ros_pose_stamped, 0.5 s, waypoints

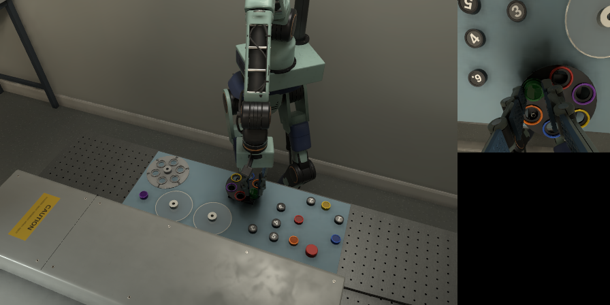R 486 -239 57, 1 0 -100, -30 -95 -1, 24. Camera 1124 -484 941, -66 18 -73, 29 96 -2
pose: {position: {x: 0.4859, y: -0.2394, z: 0.0572}, orientation: {x: -0.988, y: 0.152, z: -0.003, w: 0.003}}
gripper: {position: 0.0244}

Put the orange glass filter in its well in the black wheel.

pose: {position: {x: 0.4884, y: -0.2382, z: 0.0589}, orientation: {x: -0.987, y: 0.159, z: -0.003, w: 0.002}}
gripper: {position: 0.0346}
